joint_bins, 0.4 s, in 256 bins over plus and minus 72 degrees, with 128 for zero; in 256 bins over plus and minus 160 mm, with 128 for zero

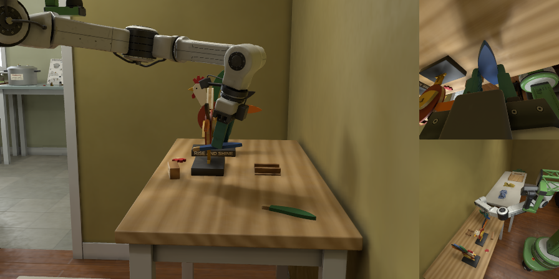R joints -47 83 94 71 -81 -102 -6, 841 126 942, -25 18 -95, -32 -94 -10, 31. Torso joints 440. Base. Camera 886 -1056 1175, -6 98 -19, 100 6 0

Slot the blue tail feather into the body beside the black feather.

108 125 114 174 147 126 110 0 130 128 128 128
